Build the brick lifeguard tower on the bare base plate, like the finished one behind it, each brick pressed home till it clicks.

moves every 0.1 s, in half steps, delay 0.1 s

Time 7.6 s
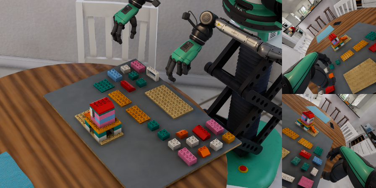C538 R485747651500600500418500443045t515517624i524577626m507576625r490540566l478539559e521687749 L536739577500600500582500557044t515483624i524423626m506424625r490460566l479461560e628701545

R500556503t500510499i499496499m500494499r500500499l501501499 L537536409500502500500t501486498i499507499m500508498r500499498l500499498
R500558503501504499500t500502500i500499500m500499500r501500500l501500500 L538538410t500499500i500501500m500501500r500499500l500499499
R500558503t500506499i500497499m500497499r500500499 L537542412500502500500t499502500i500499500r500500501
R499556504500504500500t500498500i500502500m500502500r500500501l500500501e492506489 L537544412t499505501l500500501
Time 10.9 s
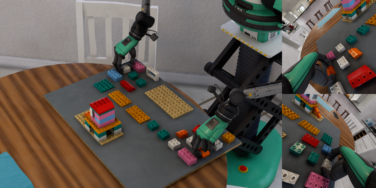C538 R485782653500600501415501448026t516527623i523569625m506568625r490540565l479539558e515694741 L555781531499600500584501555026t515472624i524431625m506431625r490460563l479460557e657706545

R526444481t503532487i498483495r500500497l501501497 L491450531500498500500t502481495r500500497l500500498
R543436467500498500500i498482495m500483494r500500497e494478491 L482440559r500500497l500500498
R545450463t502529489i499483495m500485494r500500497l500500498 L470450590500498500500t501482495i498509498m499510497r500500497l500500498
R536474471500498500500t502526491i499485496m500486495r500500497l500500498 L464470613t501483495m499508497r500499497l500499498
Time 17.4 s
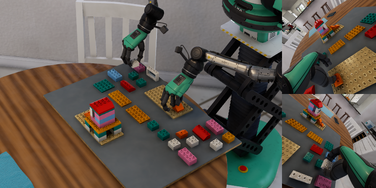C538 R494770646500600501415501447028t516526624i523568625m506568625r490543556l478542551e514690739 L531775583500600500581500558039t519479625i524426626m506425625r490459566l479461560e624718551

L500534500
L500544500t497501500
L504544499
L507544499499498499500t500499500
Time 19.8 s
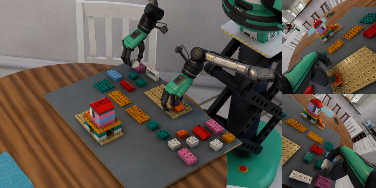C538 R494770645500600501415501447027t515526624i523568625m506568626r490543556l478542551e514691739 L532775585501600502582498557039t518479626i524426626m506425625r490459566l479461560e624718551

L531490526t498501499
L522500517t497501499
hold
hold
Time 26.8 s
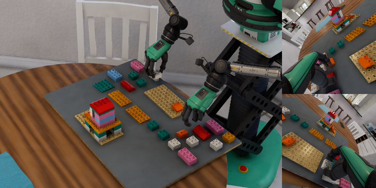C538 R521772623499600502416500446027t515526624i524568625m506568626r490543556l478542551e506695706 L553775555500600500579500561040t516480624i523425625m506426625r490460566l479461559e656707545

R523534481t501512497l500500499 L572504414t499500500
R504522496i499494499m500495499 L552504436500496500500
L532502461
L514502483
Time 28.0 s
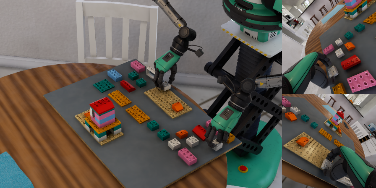C538 R525780619499600502417500444028t515525624i524568625m507568626r490543556l478542551e507698701 L567780539500600499577500564038t515479624i523427625m506427625r490460566l479461559e667704547

R503500500t502513497 Lt500496500i500504500m500505500
R503500503t502512497 Lt500497500i500504500
R500502503t502511497i499494498m500495498 L500500500t500497500m501500500
R499502504t502510498i499494499l501500500 L500498500t501487497i500505499m500507497r500500499l500500499
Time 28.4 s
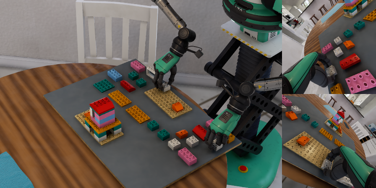C538 R526781620499600502417500444027t515526624i524568625m506568626r490543556l478542551e507699701 L567782538500600499577500564030t515476624i523431625m506432626r490460566l479461559e667704547

R496500501t501511498 L500486503t503472490i499512496m499514494r500500497l500500497
Rt502517496i499491498m500493498 L496470507t503466487i498515495m499517493
R496502499t503529490i498485495m500487495r500500501l500499501 L477452528t503471489i498514496m499516494r500500497l501499497
R497502497t504537485i498482494m499483493 L458442552t502472490r500500497
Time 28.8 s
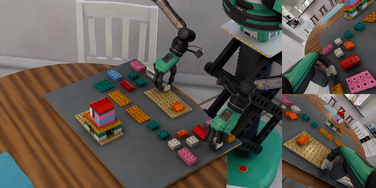C538 R525781620499600502417500444027t516526624i523567625m506567625r490543556l478542551e507699701 L567778539500600499577500564026t515473624i523432625m506433625r490460563l479461557e666703547

R500504497t504536485m499484493 L444450574500502500500t502475492i499513497m500515495l501499498e448508486
R500508500t504535486m499485494r500501499l500501499 L441464577500504500500t501478493i499511497m500512496r500500497l500500498
R500522500t504534487i498484495 L451480561t501482495i499509498m500511497l500500498
R499534501t504531488i498485495m499486495e503514492 L468490539t500486496i500506498m500508497r500499497l500500498
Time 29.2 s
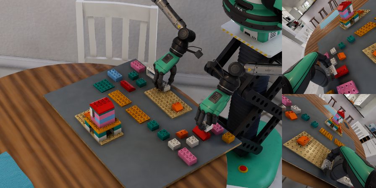C538 R525781619499600502417500444025t515526624i523567625m506567625r490543557l478542551e507700701 L556769554500600499578501562026t515474624i523432625m506433625r490460560l479460554e655706545

R500530500t503529490i499486496m499488496e502510490 L484498518t500489498i500505499m500507498r500499497l500499498
R500528503t503528491i499488497m500488496 Lt500491498i500504499m500506498
Lt500489497r500499498l500499499
Lm499507498l500499499
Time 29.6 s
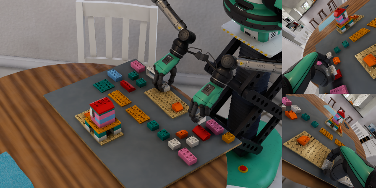C538 R525782619498600501417499444025t514525624i523566624m506566624r490543556l478542551e507699700 L553768558500600499578501562027t515475624i524432625m507433625r490459557l478459552e653707545

Lt501488497i499505499r500498499
Lt501485497i499506499m499509497
Rt504531489i499487496m499487495 L496502496t501483496i499507499
Rt504532488 Li499507498
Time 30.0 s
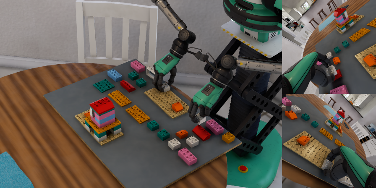C538 R525782619498600500417499444026t514525624i523566624m507566624r490543556l478542551e507700700 L553768557500600499578501562027t515474624i523432625m506433626r490457556l478458551e653707545

Rt504533488 L496504496t501485496
Rt504535487i499485496m499486495 Lt500487497i500505498m500508497
Rt505537485m499485494 Lt500488497i500505499m500507497
Ri498484495
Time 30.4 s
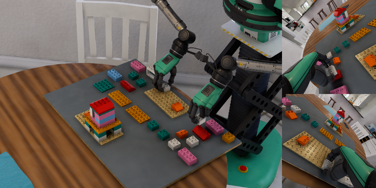C538 R525782619498600501417499444025t514525624i523565624m506566624r490543556l478542551e507700700 L553768557500600499578501562027t515474624i523432625m506433625r490457556l478458551e653707545

R500520503t502520495i499492498m500492497 Lt500487496m500508497
R500506500501500501500t500499500i500499500m501500500 Lt500486496
R500500500i500501500m500501500
R500500500t500499500i500501500m500501500 Lt501485496i499507498m500509497
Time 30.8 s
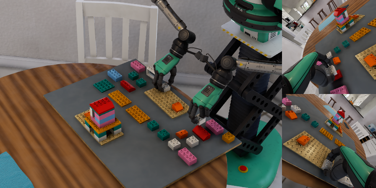C538 R525782619497600501417498444028t514523624i523566625m506567624r490543556l478542551e507700700 L553768557500600499578500562027t515474624i524432625m506433625r490457556l478458551e653707545

R501498501t500499500i500502500m500502500 Lt501484496
R501494501t500498500i500503500m500503500 L501498501
R500486500t500496499i500506500m500505500r500498503l501498502 Lt501483496
R500472500t500497500m500505501r500499503l500499503
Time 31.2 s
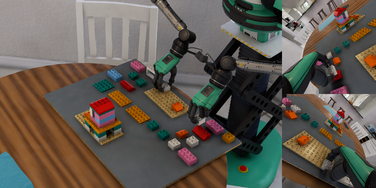C538 R525781619497600501417498444033t514521624i523569625m506569624r490543556l478542551e507699701 L553768557500600499578501562027t515474624i523433625m507433625r490457556l478458551e653707545

R493452510i501503501r500498506l501498506e497472523 L494500506
R481430527499500499500i501501501r500499504l500500504e498456549 L487500518500502500500
R468416548l500500502e500448583 L471500539t501485496
R455416569500498497500t501501500i500501500r500500502l500500502e511452612 L452500563500504500500
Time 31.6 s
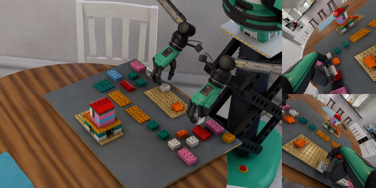C538 R523770623498600500417498444040t514519624i524574625m506574625r490541562l478540557e506691710 L551768559500600499579500562027t515474624i523433625m507433625r490457556l478458551e649708545

R445422584e525464632 L436500584500504500500
R438428591501498499500r500500502e541478641 L425500598500504500500t501486496i499506498m499508497
R436436595m501501500r500500502l501500501e555490641 L419502606500504500500
R435440596 L416502606499506501500
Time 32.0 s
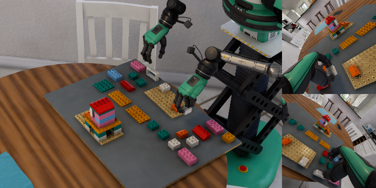C538 R511754639499600501418499443040t515519624i524575625m506574625r490541564l478540558e514686738 L537768576500600500580500560027t515474624i523433625m506433625r490457556l478458551e628714548

R435446599501498499500 L419510606500506500500t501483496i500507499m500509497e385526550
R432446599r500499501l500499501 L419510606500506500500t501480494i500508498m500510496e391518560
R435452596501498499500 L422516600499506501500i499509498m500511496e401518568
R440460588 L432526591i499508498e418520568
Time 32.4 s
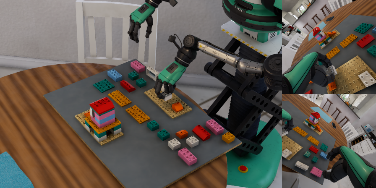C538 R498743659500600501418500442040t515519624i524575625m507574625r490540566l479539559e531691760 L520770598501600500582500557027t515474624i524433625m506433625r490457556l478458551e606719560

R453468570 L451532567501504501500t501482495m499510497
R468480548 L471534536
R483488525 L488528511
Lt501484496i499507499m500509497
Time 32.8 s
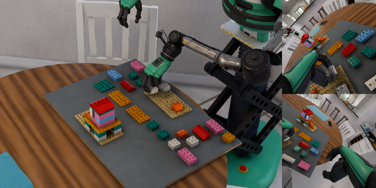C538 R489738672500600501419501442040t515519624i524575625m507575625r490540566l479539560e539694767 L511776610501600500584500555027t515474624i524432625m506433625r490457556l478458551e598722568

R499498501500500500500
Lt501485496
Lt501486496i499506498m500508497
Lt500487497i500505498
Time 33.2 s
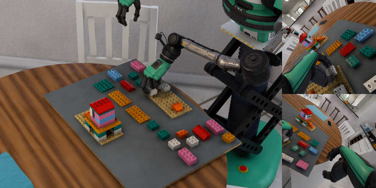C538 R489737673500600501419501442040t515519624i524575625m507575625r490540566l479539560e539695767 L511777610500600500584500555027t515474624i523432625m506433625r490457556l478458551e598722568

R501500499 Lt500488497m500507497
R503500497 L503498500t500487497
L504498501t501484496i499506499m500508497
Lt501483496i499507499m499510497
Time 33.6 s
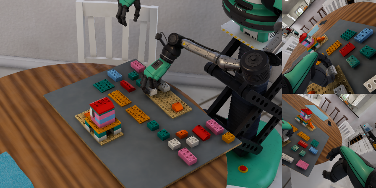C538 R489737673500600501419501442040t515519624i524575625m507575625r490540566l479539560e539694767 L511777610500600500584500555027t515475624i524432625m506433625r490457556l478458551e598722568

Lt501482495
Lt501483495
R500500500500498500500 L500502500t501485496i499506498m500509497
R502506493500492500500 L499508501500498500500t501487497m500508497
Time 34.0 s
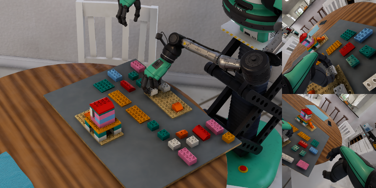C538 R489737673500600501419501442040t515519624i524575625m507575625r490540566l479539560e539694767 L512777610500600500584500555027t515474624i524432625m506433625r490457556l478458551e598722568

R506514483500482500500 L499514501i499505498
R511530465500466500500 L500512500
R514544451500450500500 L503506497t500486496i500506499
R520558437500436500500 L503502500t501484496i500507499m500509497
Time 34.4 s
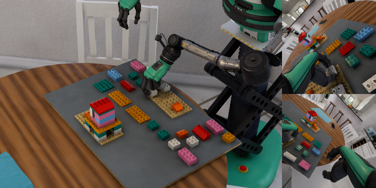C538 R490742668500600501430501428040t515519624i524575625m507575625r490540566l479539560e535693764 L511779610500600500583500555027t515475624i523432625m506433625r490457556l478458551e598723569

R521564430500428500500 L501502501500498500500t501483496
R520562431499430499500 L500502503
R517552439497438500500 L499502504t500484496
R512538458497454500500 L497502503t500486496i499506498m499509497
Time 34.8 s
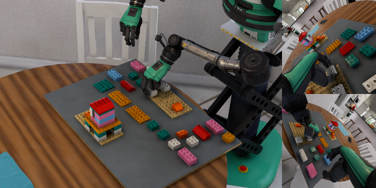C538 R494754654501600502471502404040t515519624i524575625m507575625r490540566l479539560e525690755 L512779610500600500583500556027t515474624i524432625m506433625r490457556l478458551e598724569

R509524475499472501500 L497502500t501482495i499508498m499510497
R503510489499488501500 L499502499t503471489i498513496m499515494r499500501l501500501
R500502497500496500500 L500502497t504463484i498516495m500518492r499500500
L501504499i498516495m500518492
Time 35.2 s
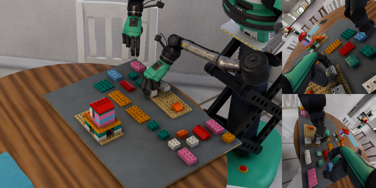C538 R496758650500600501489501401040t515519624i524575625m507575625r490540566l479539560e522690751 L511779610500600500583500556026t515474624i523433625m506433625r490457556l478458551e598724569

L500508500t504462484i498518494m499520491
L500522500t504464485m498520492l500500499
L500534500t504466487i498516495m499518493
L501532499t504469489i499514496m500516494
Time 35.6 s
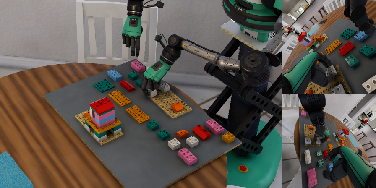C538 R496758650500600501489501401040t515519624i524575625m507575625r490540566l479539560e522690751 L511780610499600500583501556025t514474624i523434625m505434625r490457556l478458551e598724570

Lt504471490i499512497m500514495
Lt503473491i499511497
Lt503474491m500513495
Lt503473491
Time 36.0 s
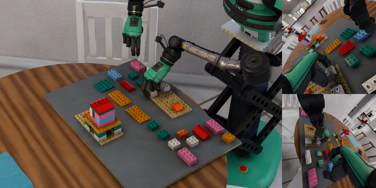C538 R496758650500600501489501401040t515519624i524575625m507575625r490540566l479539560e522690751 L511781610499600500583501556026t514475624i523434625m505434624r490457556l478458551e598725570

Lt504468488i498514496m500515494
R496500499 Lt505463485i498516495m500518493
R493502498 Lt505461483i498517494m499519492
Lt505460483i498518494
hold
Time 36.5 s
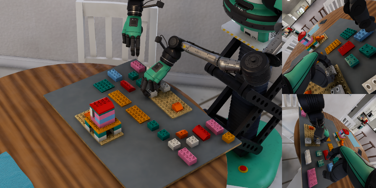C538 R496758650500600501489501401040t515519624i524575625m507575625r490540566l479539560e522690751 L511781610499600500583501556025t514474624i523434624m505434624r490457556l478458551e598725570

Lt505461484i498517495m500519493
Lt505463485i499516495m500518493
L501520499t502480495i499508498m500509497
L500508500t499500500i500501500m500501500e499496499
L500502500500500500500t500501500i500499500m500499500e497492497
L500500500t500501500i500499500m500499500e499496499
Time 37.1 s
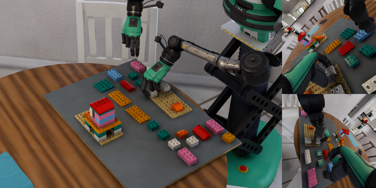C538 R495759650500600501489501401040t515519624i524575625m507575625r490540566l479539560e522690751 L511781610499600500583501556029t514477624i523433625m505433624r490457556l478458551e598724569

R503504494500494500500 L501498501t500501500i500498500m500498500
R506512486500484500500e486492483 L501496501t500501500i500497500m500498500
R509530466500466500500e470494457 L500486500t501505500i500494500m500494500r500500503l500501503
R514550445500444500500e453502426 L500470497t501504500i500494500m501494500r500501504
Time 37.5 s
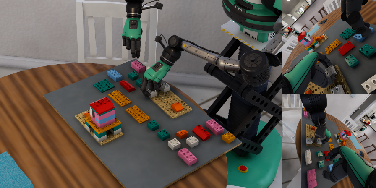C538 R496761647500600501501501400040t515519624i524575625m507575625r490540566l479539560e519689747 L511780611499600500583501556034t514479624i523429625m505430624r490457557l478458551e598723569

R520566431500430500500e447514401 L514456483t501502500i501497500m501496500r500502507l501502506
R520570425500424500500e450528385 L539446463500498500500m501499501l500501503
R518558435499434501500e464534396 L568452438500496500500r500499503l500500503
R516540454497452500500 L588468421500496500500r500500502l500500502
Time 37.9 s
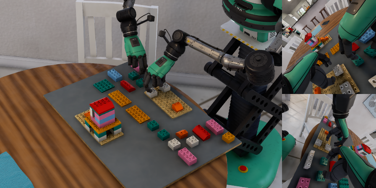C538 R500775633500600501548501412040t515519624i524575625m507575625r490540566l479539560e509694725 L518770604498600500582502557040t515481624i524426625m506426625r490459563l478460557e605720561

R509520475497474500500 L598484411500496497500i500500501r500500502
R504508490500488500500 L602496410500496497500r500501502e617478440
R500502500 L602504410501494499500l501500501e625474448
L601510408e631470460
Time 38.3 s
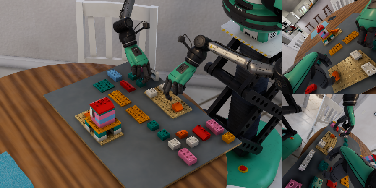C538 R501777629501600501559500419040t515519624i524575625m507575625r490540566l479539560e508696719 L538768585498600499580502560040t515481624i524426626m506426625r490460566l478460558e628715549

L601512408500496497500e632468473
L599514407499496499500l500501501e632460487
L599516410499494499500
L599518410501494499500
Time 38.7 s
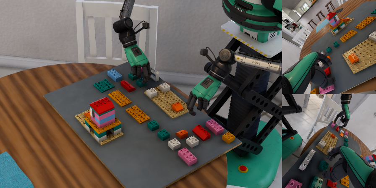C538 R501777629500600501559500419040t515519624i524575625m507575625r490540566l479539560e508696720 L559771566499600499578502562040t515481624i524426626m506426625r490460566l478461559e655708545

L595520414501496499500
L585520421500496500500
L568516438
L547510457
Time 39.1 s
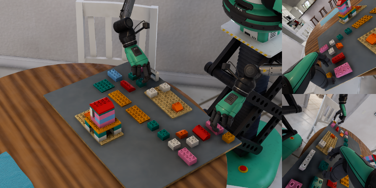C538 R501777629500600501559500419040t515519624i524575625m507575625r490540566l479539560e508696720 L576775551499600499577501564040t515481624i524426626m506426625r490460566l478461560e675699550

L527506476
L510502490499498499500
hold
L499500501
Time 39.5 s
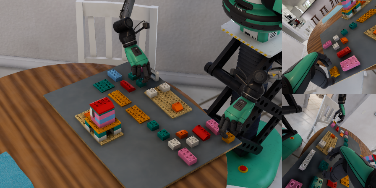C538 R501777629500600501559500419040t515519624i524575625m507575625r490540566l479539560e508696720 L580776547500600499576501565040t515481624i524426626m506426625r490460566l478461560e678697551

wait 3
R501500501
L500500503
R501498501
hold
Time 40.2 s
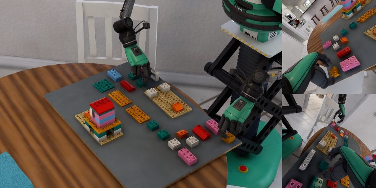C538 R501777630500600501559500419040t515519624i524575625m507575625r490540566l479539560e508696720 L579776548500600499576501565040t515481624i524426626m506426625r490460566l478461560e678697551

hold
L499518499503500500500
L499534499t500498501i500504500m500503500
L500532497t500496501i500506500m500505500
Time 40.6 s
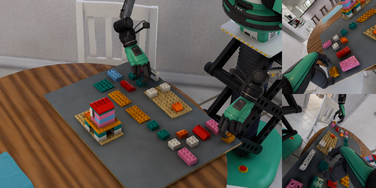C538 R501777630500600501559500419040t515519624i524575625m507575625r490540566l479539560e508696720 L579778548500600500576500565040t515481624i524426626m506426625r490460566l478461560e677698551

L500518500t500495500i500506500m500505500
Lt500494500m500504500
L501502501t501491498i499505499m500504499l501500499
Lt502482495i499510497m500508497r500500497l501500497
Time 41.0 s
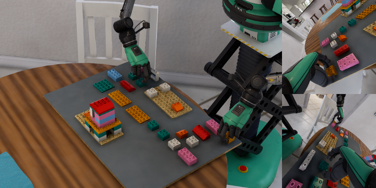C538 R501777630500600501559500419040t515519624i524575625m507575625r490540566l479539560e508696720 L579782548500600500576500565030t515476625i524432626m506431626r490460566l478461560e676699550

L500498500t502478493i498512496m500510496
L500484500t501482495i499511497m500509497r500500497l501500497
L496466504r500500497l501499497
L478444521t501484496
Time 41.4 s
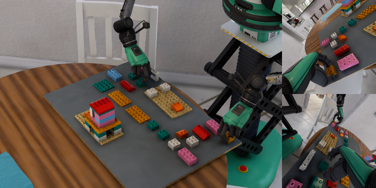C538 R501777630500600501559500419040t515519624i524575625m507575625r490540566l479539560e508696720 L579780548500600500576500565027t515474624i524433625m507432625r490460562l479461556e677698551

L457430544500502500500t502485496i498509498m499508497r500500497l500500498
L434430567500504500500t502486497m499507498r500499497l500500498
L418442582499506499500t502487497i499508498m499506498l500500498e410530470
L408458592499506499500t501488497r500499498l500499498e383536471
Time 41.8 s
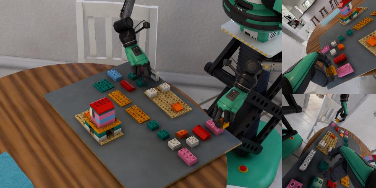C538 R502777630500600501559501419040t515519624i524575625m507575625r490540566l479539560e508696720 L569767558499600500577501563027t515475624i523433626m506433625r490459559l479460553e666702547

R500500500 L405470594500506500500t501489497i500507498m500505498r500499498e370538481
L404482596500506500500t501490498l500499499e361542495
L403494599500506500500i499506499m500504499r500499499l500499499e357542510
L405510597500506500500t501487498m500505499r500499499e361540526
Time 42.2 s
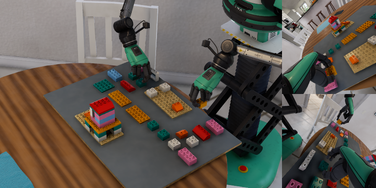C538 R502777630500600501559501419040t515519624i524575625m507575625r490540566l479539560e508697720 L550762577500600500580500560027t515475624i524434625m506433625r490458557l478459551e638710545

L408526592501506501500t501487497e375538537
L425552575501506501500t501488497i499507498r499499499e406540541
L447570554t501491498i499506499m500504499e439540537
L474566528t500494499i499505499m500503499e471530525
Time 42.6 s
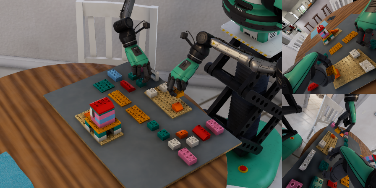C538 R501777630500600501559500419040t515519624i524575625m507575625r490540566l479539560e508696720 L533769594501600500582499557027t515475624i524433626m506432625r490457556l478459551e617718553

L494548508i499504499r500500501l500500501
L503524500t500495499m500502499r500501502l501500502
Lt501495499i500503499r500501502l501501502
Lr500501502l501501502
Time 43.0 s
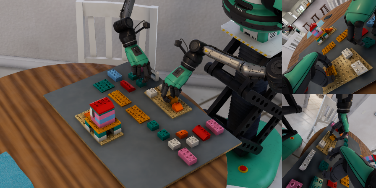C538 R502777630500600501559500419040t515519624i524575625m507575625r490540566l479539560e508696720 L531777596500600500582500557028t515476625i523433626m506432625r490458557l478459552e617720555

L500500500t501493498
Lt501490498i499505499m500504499
L500504497497500500500t501489498i499506499r500499498l500499499
L500508494t501486497i499508498m499506498l500499498
